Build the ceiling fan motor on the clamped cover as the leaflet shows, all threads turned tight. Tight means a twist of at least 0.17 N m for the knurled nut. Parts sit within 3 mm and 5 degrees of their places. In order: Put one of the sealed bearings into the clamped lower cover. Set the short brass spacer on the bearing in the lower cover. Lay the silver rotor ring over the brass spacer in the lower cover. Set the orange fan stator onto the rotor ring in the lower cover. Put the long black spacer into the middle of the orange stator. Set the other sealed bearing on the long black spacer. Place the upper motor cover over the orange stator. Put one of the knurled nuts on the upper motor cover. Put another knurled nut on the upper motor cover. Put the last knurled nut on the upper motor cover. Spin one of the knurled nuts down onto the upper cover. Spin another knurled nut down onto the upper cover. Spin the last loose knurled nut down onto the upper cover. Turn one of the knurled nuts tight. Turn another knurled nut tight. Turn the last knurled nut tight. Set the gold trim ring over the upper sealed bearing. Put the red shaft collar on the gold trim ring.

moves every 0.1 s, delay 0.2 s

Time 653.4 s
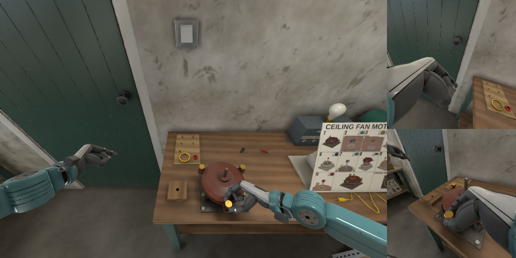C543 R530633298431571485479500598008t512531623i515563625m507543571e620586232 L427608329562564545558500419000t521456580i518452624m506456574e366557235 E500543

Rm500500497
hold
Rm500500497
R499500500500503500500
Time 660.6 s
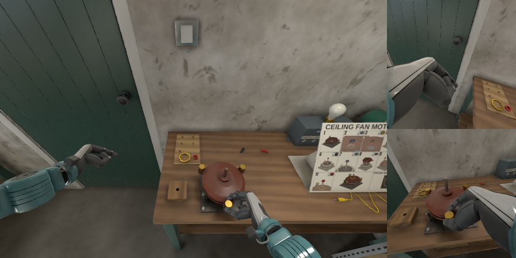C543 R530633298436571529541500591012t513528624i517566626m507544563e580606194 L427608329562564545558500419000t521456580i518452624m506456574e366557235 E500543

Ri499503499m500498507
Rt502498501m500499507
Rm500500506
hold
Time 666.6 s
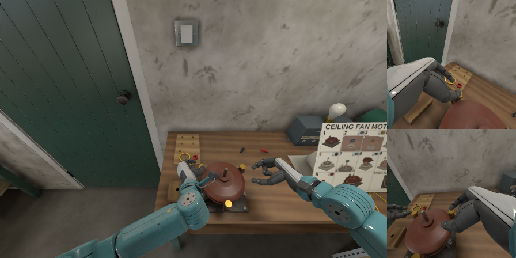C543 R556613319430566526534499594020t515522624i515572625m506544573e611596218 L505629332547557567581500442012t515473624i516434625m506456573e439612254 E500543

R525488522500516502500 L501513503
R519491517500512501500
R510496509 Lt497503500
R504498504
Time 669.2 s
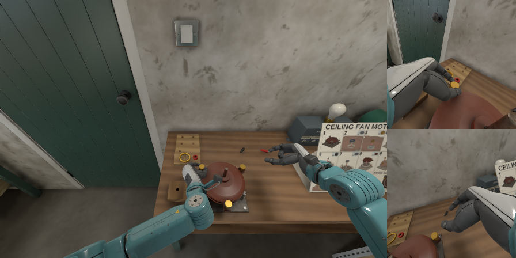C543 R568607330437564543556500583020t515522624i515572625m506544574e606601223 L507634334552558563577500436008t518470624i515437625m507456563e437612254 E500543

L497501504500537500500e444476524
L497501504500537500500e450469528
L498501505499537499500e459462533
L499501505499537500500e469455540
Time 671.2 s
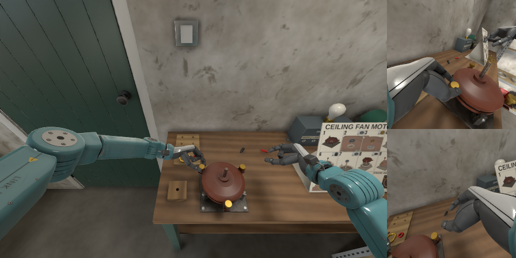C543 R568608330437564543556500583020t515522624i515572625m506544574e605601223 L507634335564557448437500422008t518469624i515437625m507456563e426565297 E500543

hold
hold
Lt500483495i503517495
L499500501t500499500i500501500
Lt500501500i500499500
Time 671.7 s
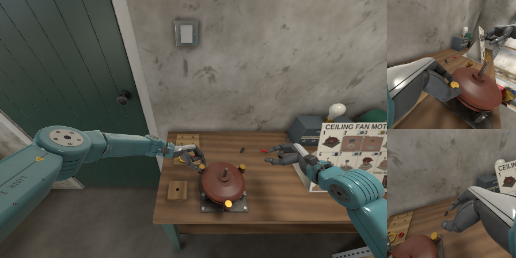C543 R568607330437564543556500583020t515522624i515572625m506544574e606601223 L507634335563558448436500423008t518469624i515437625m507456563e427565298 E500543

Lt500501500i500499500
Lt500501499i500499499
Lt500502499i500498499
Lt499506500i500494500m500501504
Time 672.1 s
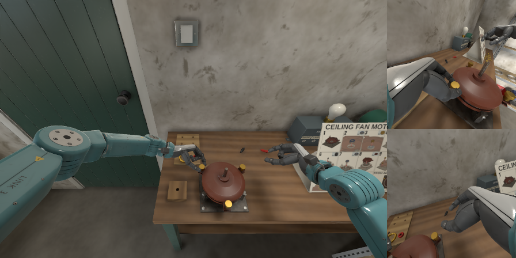C543 R568607330437564543556500583020t515522624i515572625m506544574e606601223 L507634335563558448436500423012t518472624i515434626m506456563e427565298 E500543

Lt498505500i500495500m500501507
Li500498500m500501507
Lt498501500m500500506
Lm500499505
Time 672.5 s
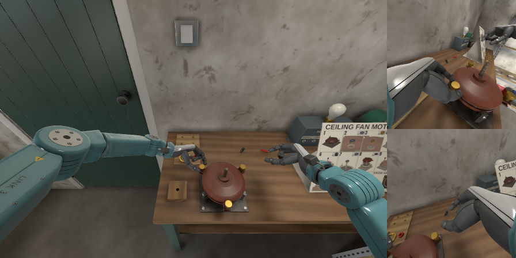C543 R568607330437564543556500583020t515522624i515572625m506544574e606601223 L507634335563558448436500423018t517477624i515429625m506457568e427565298 E500543

L500499500
L500499499500492500500
L499499497500478499500
L498499494500468499500
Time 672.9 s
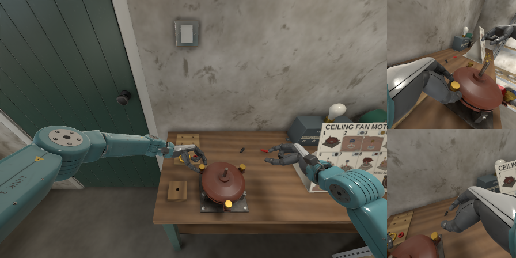C543 R568607330437564543556500583020t515522624i515572625m506544574e606601223 L507634335564558449437500422019t515477624i515429625m507457573e424564297 E500543

L498499493499466500500
L499500494499467501500e469559451
L499501495500465501500e488565446
L499500496501460500500e508565444
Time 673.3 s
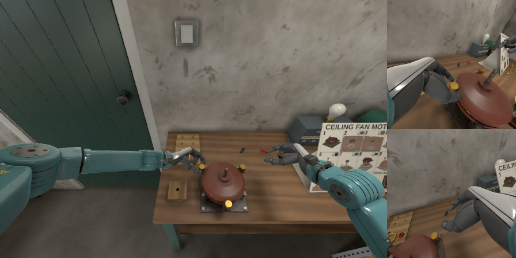C543 R568607330437564543556500583020t515522624i515572625m506544574e606601223 L507633334580557480476499403019t515477624i515430625m507456574e407579283 E500543

L500499496501456500500e528561447
L502499496501454500500e547553453
L504500496501453499500e561542462
L506500495501453499500e571528475
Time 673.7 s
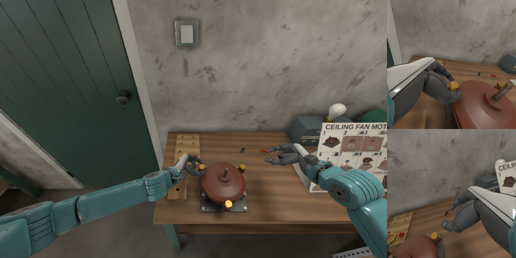C543 R568607330437564543556500583020t515522624i515572625m506544574e606601223 L506634334577558526532500405019t515477624i515430625m507456574e416604262 E500543

L507500495500459500500e569515485
L507499497500476500500t499501501
L505500499
L503500500501499500500
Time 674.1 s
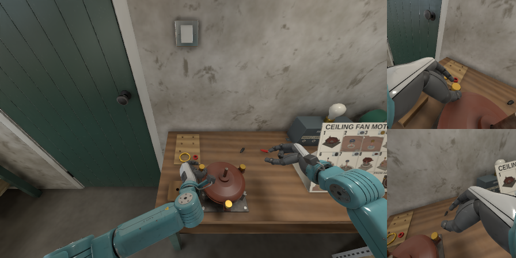C543 R568607330437565543556500583020t515522624i515572625m506544574e606601223 L506633334552558563578500437017t516476624i515430625m507456574e436611255 E500543

Lt499503501
Lt499501500
L503501500t499496500i500504500
L502502501t499496500
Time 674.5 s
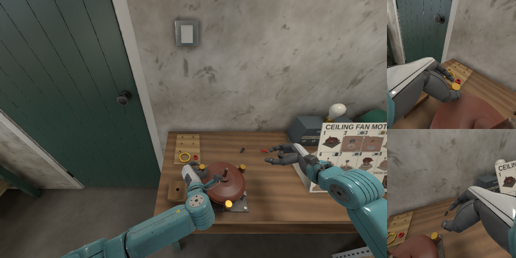C543 R568607330437565543556500583020t515522624i515572625m506544574e606601223 L506633333547557567582500443016t516475624i515430625m507456574e441611255 E500543

L501502501i500504500
L500502501t499503500i500504500
L500502501t499503500i500504500
Li500504500
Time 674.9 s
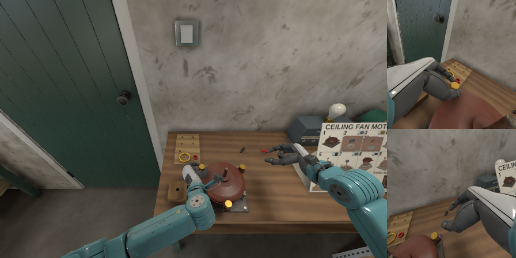C543 R568607330437564543556500583020t515522624i515572625m506544574e606601223 L507633333547557567582500443011t516471624i515433625m507456574e441611255 E500543

L499502502500510500500t499491498i501507498
L498502503500524500500t501478493i503518493m500500497
L497501504500534500500t502468487i505529487e444486517
L497501505500537500500t502468487i505529487m500500497e442477523
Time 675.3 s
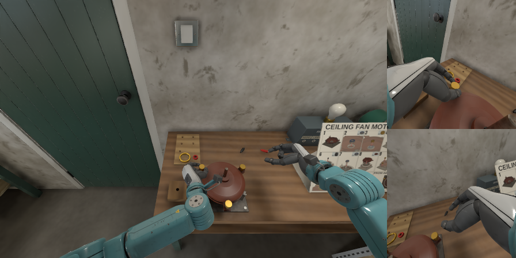C543 R568607330437564543556500583020t515522624i515572625m506544574e606601223 L507634334553557563576500435009t517471624i516436625m507456574e433611256 E500543

L498500505500537500500m500500497e448471526
L498500505500537500500m500500497e457465530
L499501505500537500500m500500497e466458537
L500501505500537500500m500500497
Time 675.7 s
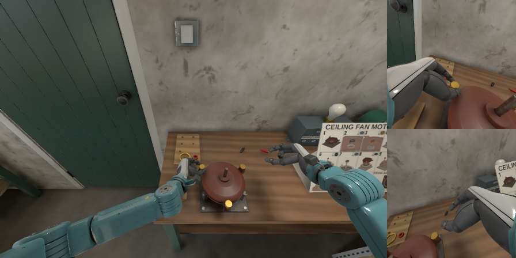C543 R568607330437564543556500583020t515522624i515572625m506544574e606601223 L507634334577557528535500406008t517469624i515437625m507456570e412600266 E500543

L499500504499526500500
L499500502499511500500m500500497
Lt501470487m500500497
Lt500477492i504522492
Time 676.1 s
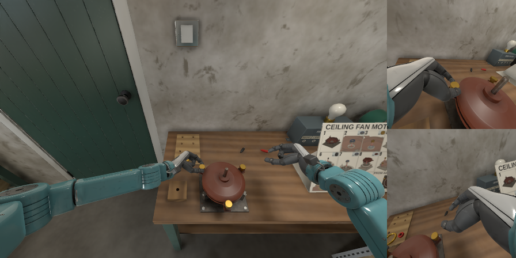C543 R568607330437565543556500583020t515522624i515572625m506544574e606601223 L506634334582557494492500400008t517469624i515437625m507456566e406585278 E500543

Lt499481494i503518494m500499498
L500500501500504500500t500477492i504521492
L502501502500514500500t499485495i502514495m500499498
L502501503500523500500t499487496i502513496
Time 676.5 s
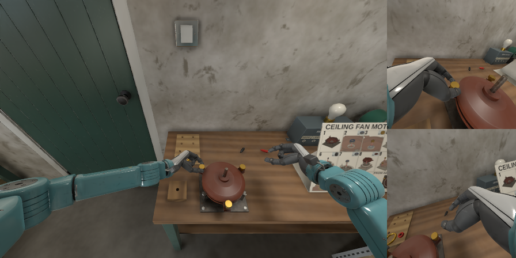C543 R568607330437564543556500583020t515522624i515572625m506544574e606601223 L506634334582557493492500400008t517469624i516436625m507455563e406584280 E500543

L502500504500527500500t499485495i501516495
L502500505500528500500t500481494i503519494m500500501
L502500505500528500500t500478492i503522492
L502500504500525501500t501474490i504525490
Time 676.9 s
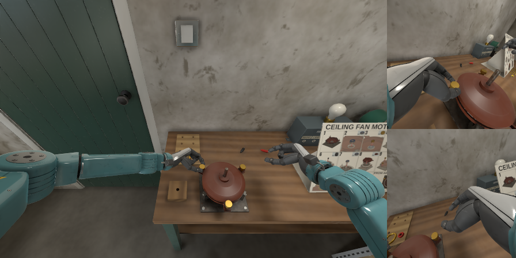C543 R568607330437565543556500583020t515522624i515572625m506544574e606601223 L507634335576557468460500408009t517470624i515436625m507455562e415567293 E500543

L501500502500515501500t501471488i504527488
Lt501469487i505529487
Li505529487
hold
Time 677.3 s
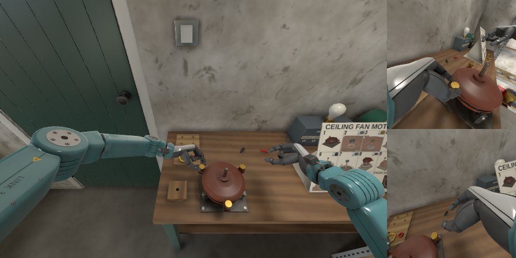C543 R568607330437564543556500583020t515522624i515572625m506544574e606601223 L506634335563557448436500423008t517469624i517436625m507455563e426565297 E500543

Lt501472489i503527488
Lt500487496i501513496
Lt501500500i503500500
Lt501501500i502499500
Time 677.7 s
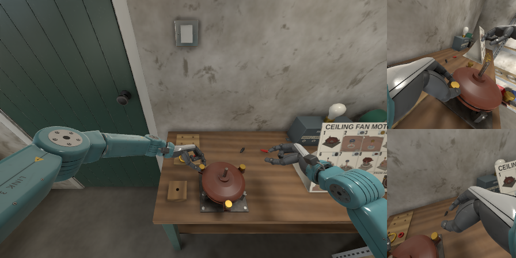C543 R568607330437564543556500583020t515522624i515572625m506544574e606601223 L507634335563557448436500423008t516469624i515436625m507455563e426565298 E500543

L500500500t501501500i502498500
Lt500502500i501498500
Lt500503499i501497500
Lt500503499
Lt499504500i499499500m500501503
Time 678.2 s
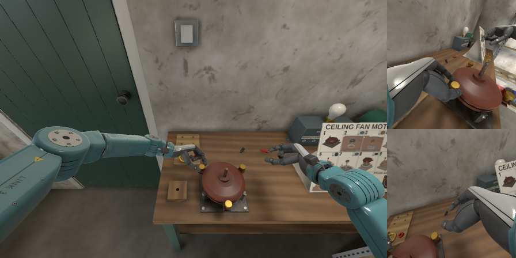C543 R568607330437564543556500583020t515522624i515572625m506544574e606601223 L507634335563557448436500423013t517472624i518433625m507455563e426565298 E500543

L500499500i498499500m500501507
Lt498502501m500502507
L499499499500490500500i498499500m499501507
L499500497500476500500m499500505
